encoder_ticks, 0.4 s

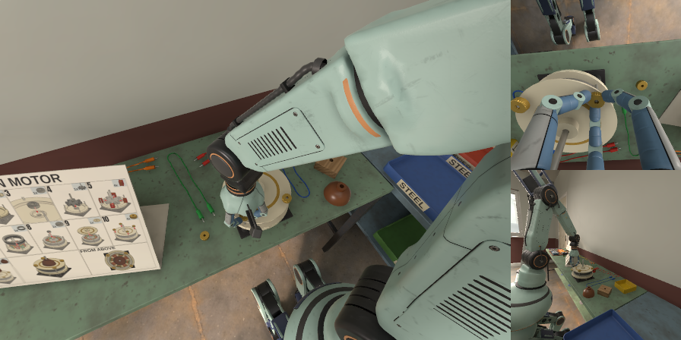R joints -22 -5 136 -7 40 -27, 261 109 104, 0 0 -100, 59 81 0, 18, tips 0 -16 146, 15 10 146, -15 7 146. Torso joints 163. Base. Head -25 55. Camera 46 179 623, 52 -24 -82, -42 -91 0
1794,1987,3592,1971,2499,1741,18,0,-16,146,15,10,146,-15,7,146,163,0,0,2048,1763,2673

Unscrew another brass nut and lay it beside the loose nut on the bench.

1792,1987,3592,1970,2498,1143,3,0,1,136,-8,-6,131,10,0,132,163,0,0,2048,1762,2672
